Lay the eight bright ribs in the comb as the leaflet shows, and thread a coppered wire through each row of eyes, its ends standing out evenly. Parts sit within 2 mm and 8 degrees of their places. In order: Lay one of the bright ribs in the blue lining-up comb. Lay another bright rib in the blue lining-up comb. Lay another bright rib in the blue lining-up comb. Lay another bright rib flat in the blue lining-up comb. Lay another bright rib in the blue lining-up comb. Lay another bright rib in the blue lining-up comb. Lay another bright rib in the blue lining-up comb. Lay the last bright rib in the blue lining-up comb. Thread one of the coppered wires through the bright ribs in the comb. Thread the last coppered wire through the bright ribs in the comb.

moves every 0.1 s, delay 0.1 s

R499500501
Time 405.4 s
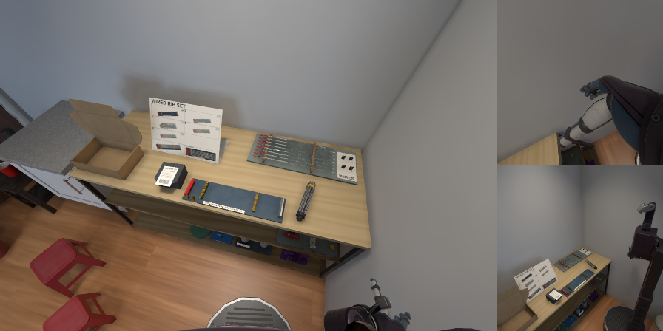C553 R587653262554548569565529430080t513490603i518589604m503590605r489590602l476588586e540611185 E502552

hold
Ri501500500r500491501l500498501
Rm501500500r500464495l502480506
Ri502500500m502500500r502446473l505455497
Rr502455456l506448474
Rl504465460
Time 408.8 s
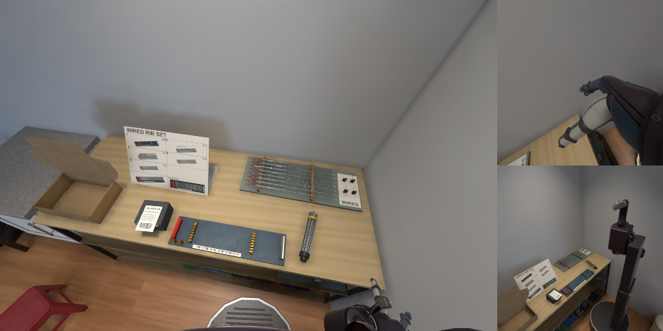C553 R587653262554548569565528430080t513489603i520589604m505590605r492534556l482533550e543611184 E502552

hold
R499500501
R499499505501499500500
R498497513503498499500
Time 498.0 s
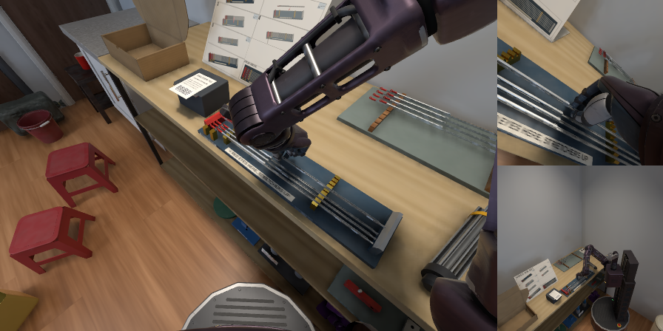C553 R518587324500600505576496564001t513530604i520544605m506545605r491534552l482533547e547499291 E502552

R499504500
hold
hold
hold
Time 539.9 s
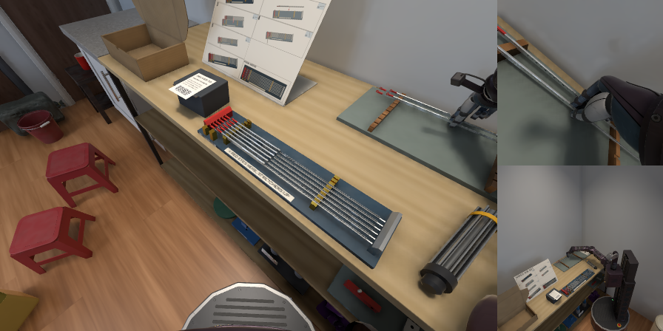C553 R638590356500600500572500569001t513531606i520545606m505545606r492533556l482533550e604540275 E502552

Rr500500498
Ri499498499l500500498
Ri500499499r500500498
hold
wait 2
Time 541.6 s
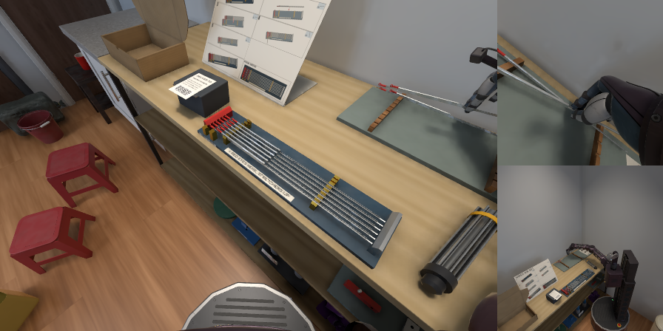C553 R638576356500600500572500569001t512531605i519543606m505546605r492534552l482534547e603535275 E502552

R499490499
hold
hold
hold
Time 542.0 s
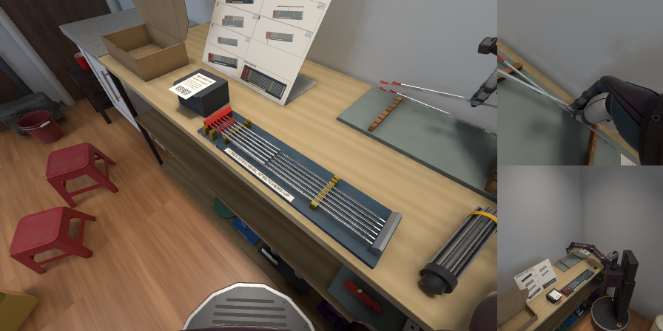C553 R638574356500600500572500569001t512531605i520543606m505546605r492534552l482534547e602534275 E502552

hold
hold
R490499497e502494493
R479499493500501500500e507495487
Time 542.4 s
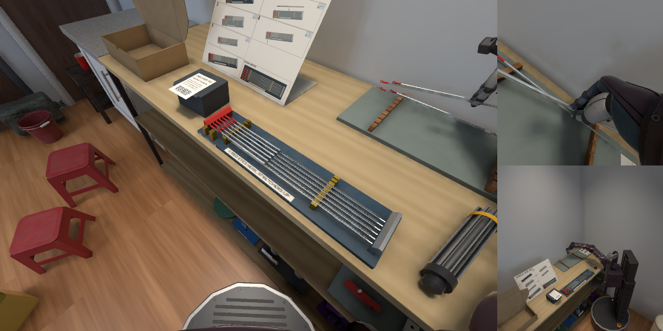C553 R637574356500600500572500569001t512531605i520543606m505546605r492534552l482534547e602534274 E502552

R468499489501501500500e510494481
R461499486501502501500
R453499484
R447499482501502501500
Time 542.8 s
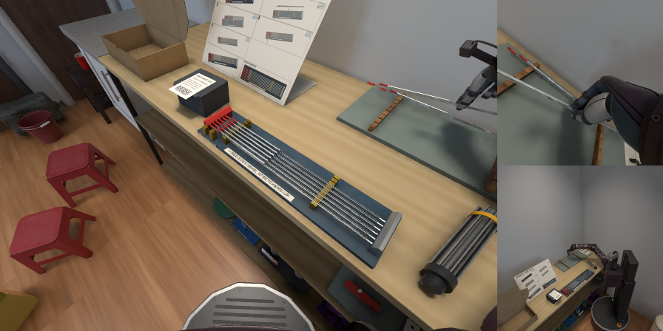C553 R623573352499600501574500568001t512531605i520543606m505546605r492534552l482534547e606532267 E502552

R445499482501502501500
R444499481
R443499482500502502500e499493498
R443499482e494484502
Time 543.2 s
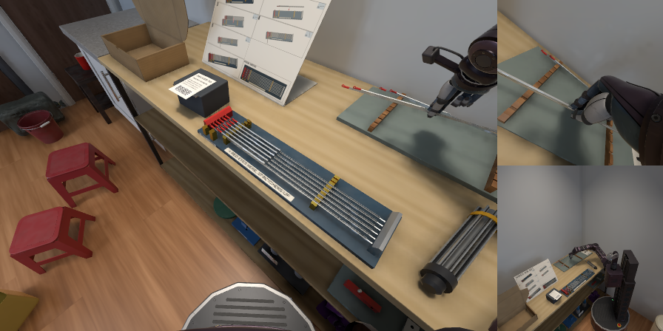C553 R601573345499600503575499566001t512531605i520543606m505546605r492534552l482534547e608531263 E502552

R442499483500502502500e489475506
R442500484500502501500e484470510
R442500486501502501500e479468514
R442500488501502501500e474469518
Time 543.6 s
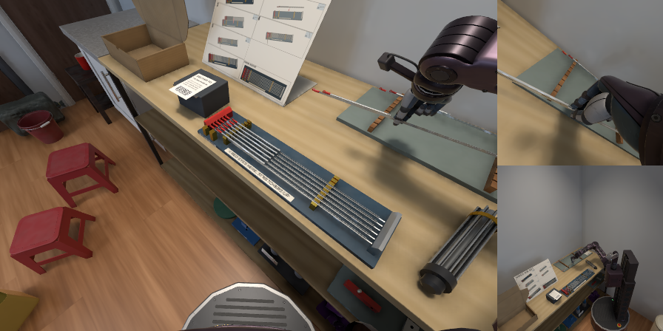C553 R578574338498600505577499564001t512531605i520543606m505546605r492534552l482534547e602520267 E502552

R441499490500502502500e467467521
R440499492500502502500e457462522
R441499495e451463522
R441499496501502501500e446466521
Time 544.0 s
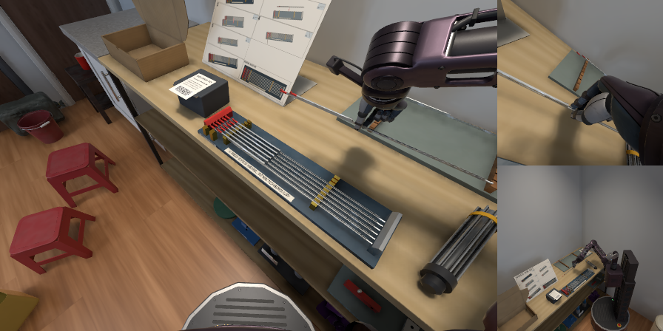C553 R555574335496600506579499562001t512531605i520543606m505546605r492534552l482534547e586505276 E502552

R442500497e448476520
R444503496501502501500e448482517
R452508494e452487514
R461514492e461493513
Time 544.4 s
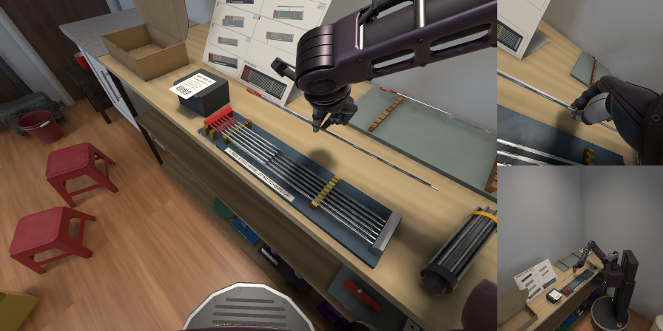C553 R533575334496600508580499560001t512531605i520543606m505546605r492534552l482534547e564497283 E502552

R472518491500500501500e473501513
R480521491
R487518492
R492513494
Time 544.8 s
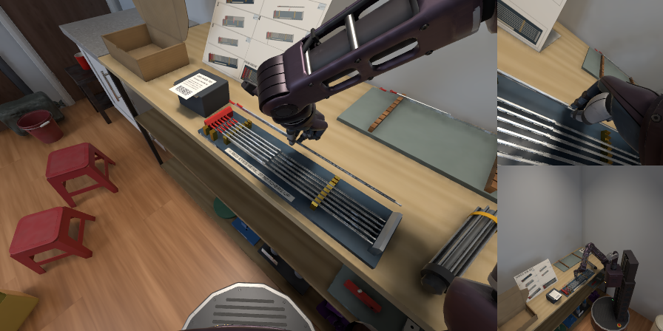C553 R525583331495600508580500559001t512531605i520543606m505546605r492534552l482534547e555498288 E502552

R496507496
hold
hold
hold
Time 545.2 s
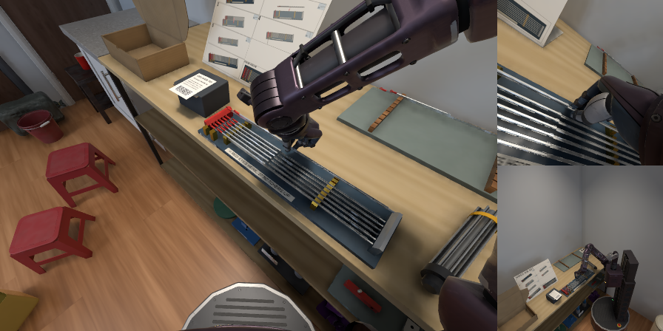C553 R524585330495600508580500560001t512531605i520543606m505546605r492534552l482534547e554499289 E502552

hold
R499504500499501499500
R499508500498502498500
R499510500498502498500
R499508499498501499500
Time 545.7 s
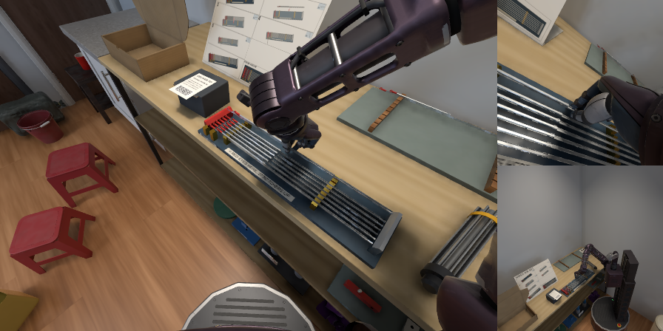C553 R524587330496600506581500558001t512531605i520543606m505546605r492534552l482534547e553501291 E502552

hold
hold
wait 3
Rt501502499
Rt500499500m500499500
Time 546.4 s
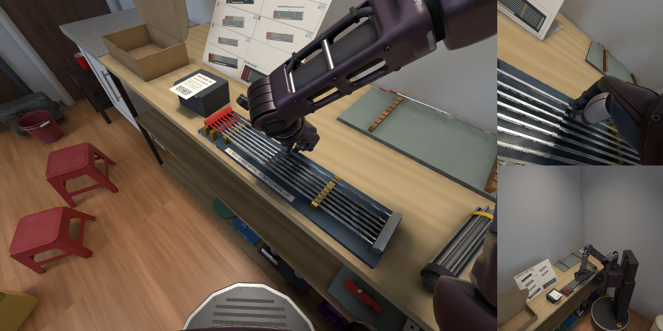C553 R524588330497600505582500558001t513531605i520543606m505546605r492534552l482534547e553501292 E502552

Rt500498500i500502501m500502500
Rt500496500i500505501m500505500
R499501500t500493500i499513500m500509500r500500501l500500501
Rt500492500i501513499m500506500r500500502
